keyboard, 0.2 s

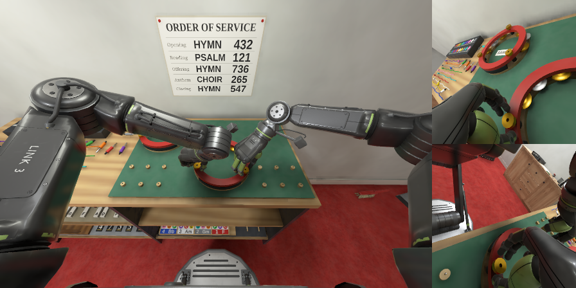R 109 444 305, -1 100 1, -85 0 -52, 32, tips 14 23 124, 24 70 125, 6 71 125, -10 40 66, -21 39 59. L -71 444 321, 0 100 0, 79 0 -62, 32, tips 15 -23 124, 24 -70 125, 6 -70 125, -10 -41 66, -22 -39 59. Base. Head 0 46. Camera 518, 0 72 70, 100 0 0

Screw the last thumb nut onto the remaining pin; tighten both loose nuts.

R> f2 x21 thumb 0 6 0 index 0 -6 0 middle 1 -6 0 L> d1 f2 w1 e2 x21 thumb 0 -6 0 index 0 5 0 middle 1 6 0
